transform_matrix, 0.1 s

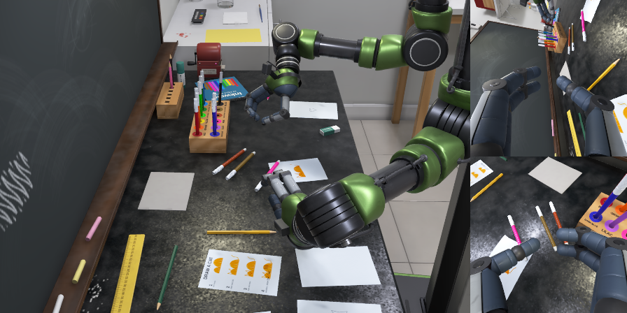R 445 -105 102, 49 56 -67, 75 -66 -1, 20, tips 0 -19 130, 12 18 130, -12 18 130. L 377 262 159, 46 -87 -15, -14 10 -99, 22, tips 0 20 146, 12 -19 147, -12 -18 146. Base. Camera 326 1044 734, 13 -83 -54, -99 -14 -2
right matrix: 0.444 0.752 0.487 0.445 0.498 -0.659 0.563 -0.105 0.745 -0.007 -0.667 0.102; gripper: 0.020; thumb: 0.000 -0.019 0.130; index: 0.012 0.018 0.130; middle: -0.012 0.018 0.130
left matrix: -0.876 -0.135 0.463 0.377 -0.477 0.099 -0.873 0.262 0.072 -0.986 -0.151 0.159; gripper: 0.022; thumb: 0.000 0.020 0.146; index: 0.012 -0.019 0.147; middle: -0.012 -0.018 0.146
base: 0.000 0.000 0.000

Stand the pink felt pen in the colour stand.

right matrix: 0.477 0.818 0.322 0.426 0.689 -0.575 0.441 -0.067 0.546 0.012 -0.838 0.078; thumb: 0.000 -0.020 0.130; middle: -0.012 0.017 0.130
left matrix: -0.876 -0.135 0.463 0.376 -0.477 0.100 -0.873 0.261 0.072 -0.986 -0.152 0.159; thumb: 0.000 0.019 0.146; middle: -0.012 -0.019 0.146
